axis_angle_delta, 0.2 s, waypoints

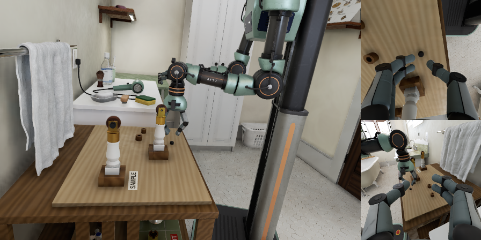R 442 -10 231, 3 99 -16, 100 -3 -1, 45, tips 0 -32 145, 12 30 146, -12 30 146. L 364 217 70, 0 0 -100, -100 5 0, 23, tips 0 21 146, 12 -20 146, -12 -20 146. Base. Camera 235 1079 395, 11 -95 -30, -98 -15 10

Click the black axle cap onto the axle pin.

right position: 0.0 0.0 0.0; rotation: 0.74 0.41 0.53 0.8; gripper: 4.5; thumb: 0.0 -0.1 0.0; index: 0.0 0.0 0.0; middle: 0.0 0.0 0.0
left position: 0.0 0.2 -2.0; rotation: -0.59 -0.70 -0.41 0.2; gripper: 2.3; thumb: 0.0 0.0 0.0; index: 0.0 0.0 0.0; middle: 0.0 0.0 0.0
base: 0.0 0.0 0.0
